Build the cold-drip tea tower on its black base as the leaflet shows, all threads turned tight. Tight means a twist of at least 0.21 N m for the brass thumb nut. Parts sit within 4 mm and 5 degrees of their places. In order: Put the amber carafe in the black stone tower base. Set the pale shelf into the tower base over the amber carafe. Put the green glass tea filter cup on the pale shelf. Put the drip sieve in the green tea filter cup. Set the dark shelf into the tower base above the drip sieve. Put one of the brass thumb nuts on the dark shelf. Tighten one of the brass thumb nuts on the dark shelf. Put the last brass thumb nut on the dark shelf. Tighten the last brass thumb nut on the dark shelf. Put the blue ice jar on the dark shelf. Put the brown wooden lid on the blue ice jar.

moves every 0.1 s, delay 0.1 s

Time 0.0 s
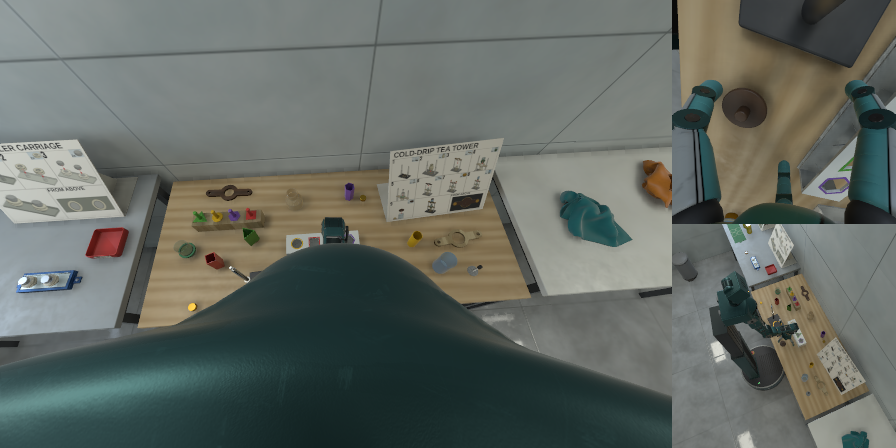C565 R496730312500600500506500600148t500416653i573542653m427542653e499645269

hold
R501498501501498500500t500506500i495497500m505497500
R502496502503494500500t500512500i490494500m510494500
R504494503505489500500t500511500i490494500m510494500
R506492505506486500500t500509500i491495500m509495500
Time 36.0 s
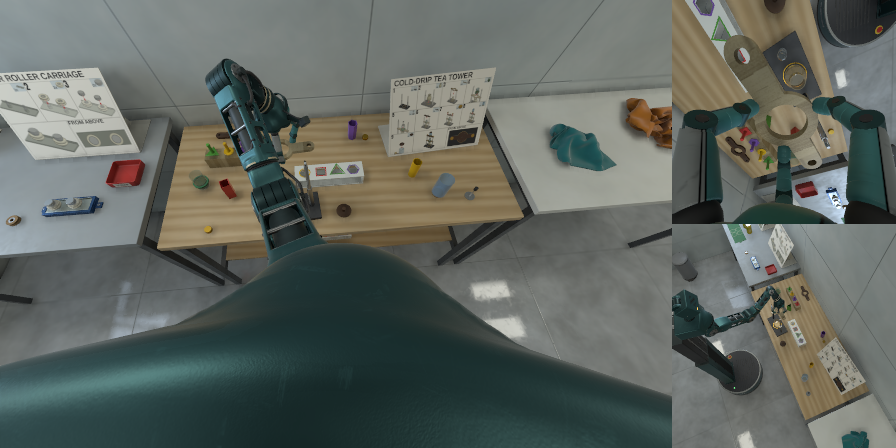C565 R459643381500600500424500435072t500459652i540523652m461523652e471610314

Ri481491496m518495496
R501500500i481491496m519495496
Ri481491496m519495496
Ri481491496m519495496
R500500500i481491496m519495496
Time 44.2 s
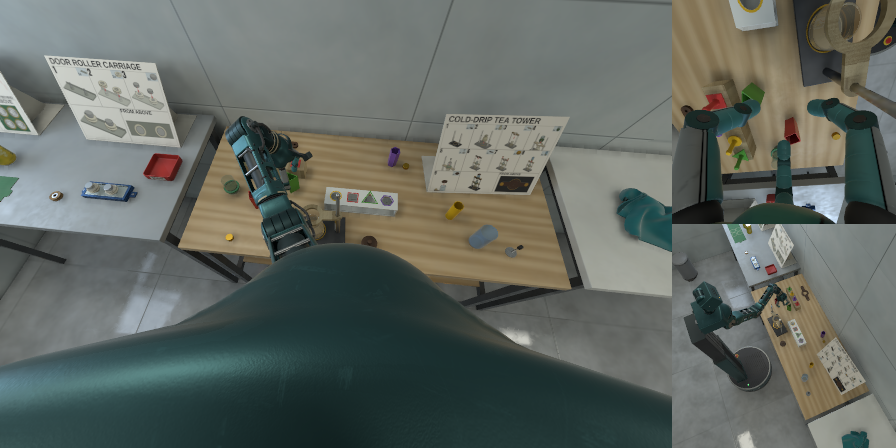C565 R457671376500600500432500427063t500460652i535520653m465520653e475623302

B570504566
B569504564
B566504562
B561504558
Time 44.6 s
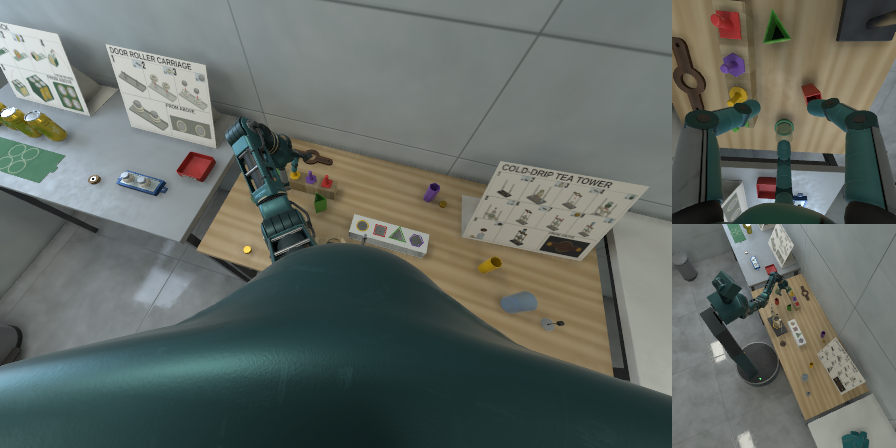C565 R457671376500600500432500427063t500460652i535520653m465520653e475623300

B555503551
B547502543
R501499499 B538502534
B528501526
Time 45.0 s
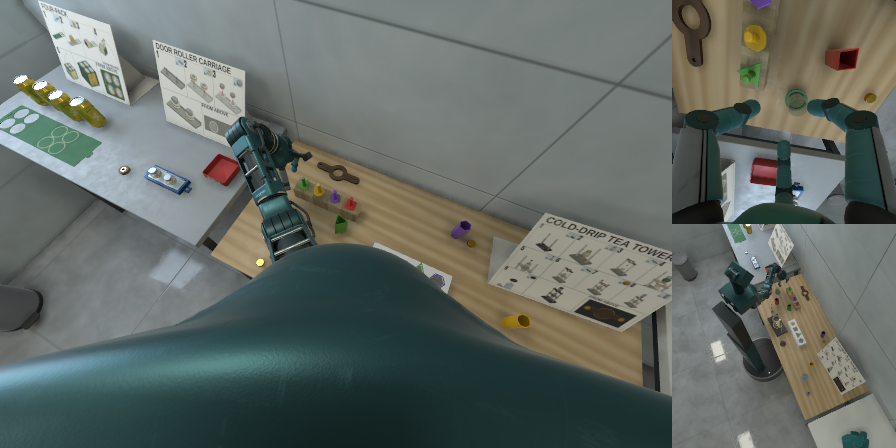C565 R457671376500600500432500427063t500460652i535520653m465520653e475623301

B517501515
R501498497
hold
R501498497500501500500
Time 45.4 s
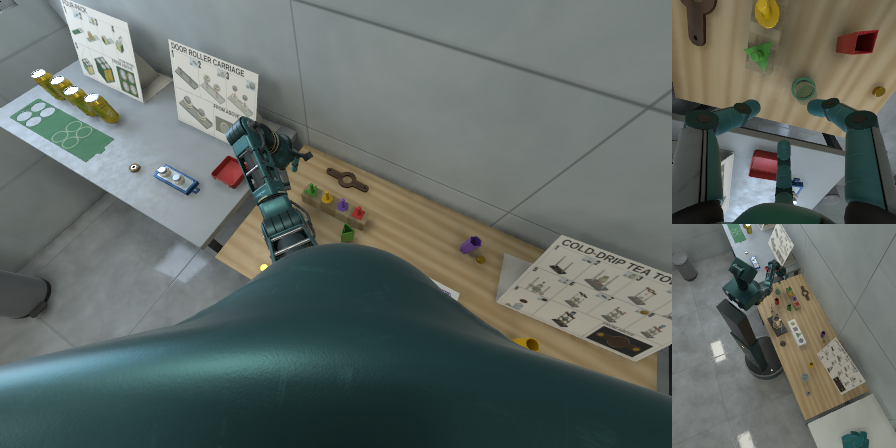C565 R458671376500600500432500427063t500460652i535520653m465520653e474623303

hold
R500501502500500500500
R500502502
hold
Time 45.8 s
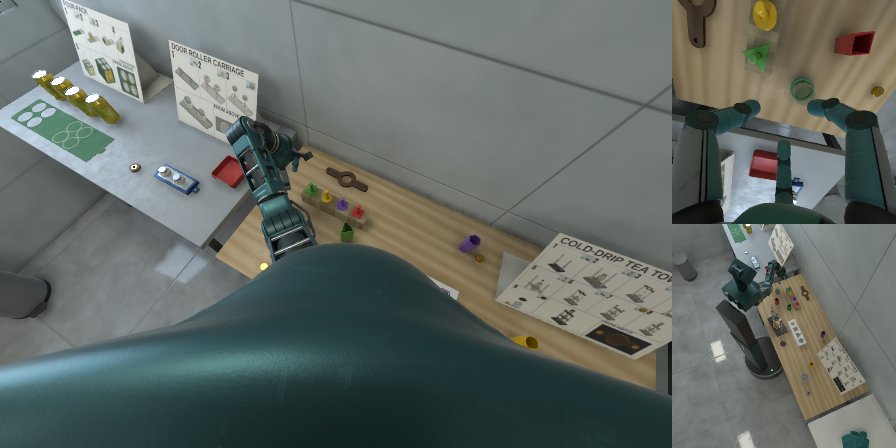C565 R458671376500600500431500427063t500460652i535520653m465520653e474622304

hold
R500501498
R499508494500499500500
R498518489500498500500
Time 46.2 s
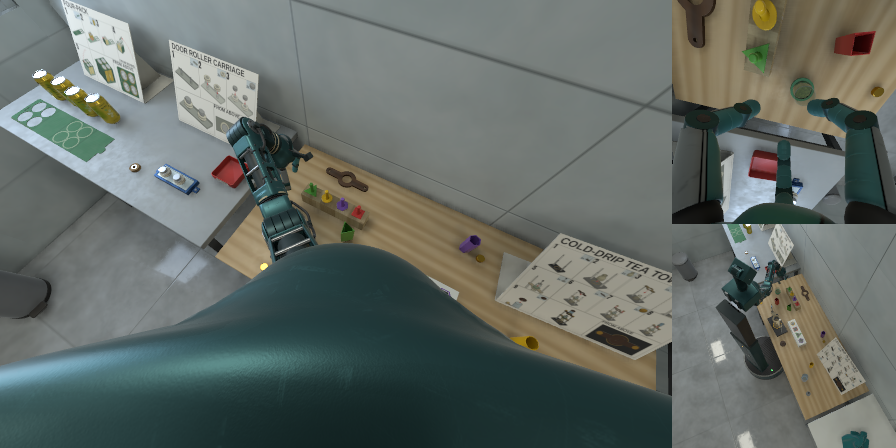C565 R458672376500600500431500427063t500460652i535520653m465520653e474623304

R496526484500498500500
R495530481500498500500
R493530481500498500500
R492528483500498500500
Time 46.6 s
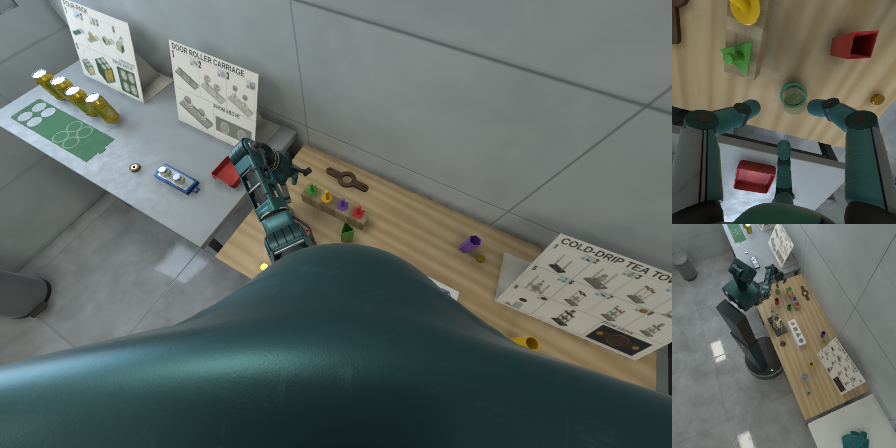C565 R456683369500600500434500425063t500460652i535520653m465520653e475628298

R493524487
R494519491
R496511495
R498504498
